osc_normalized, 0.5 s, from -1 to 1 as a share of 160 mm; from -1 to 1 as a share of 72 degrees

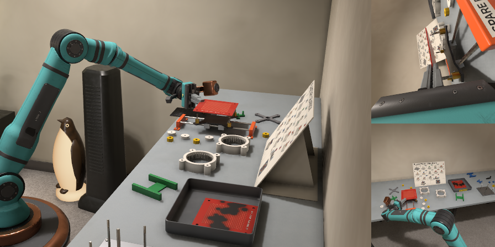R 880 84 97, 32 -95 -2, -1 2 -100, 3. Base. Camera 358 -1676 687, 23 91 -35, 97 -24 2

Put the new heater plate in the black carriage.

[-0.001, -0.011, -0.003, 0.000, 0.000, 0.000, 1.00, 0.000, 0.000, 0.000]
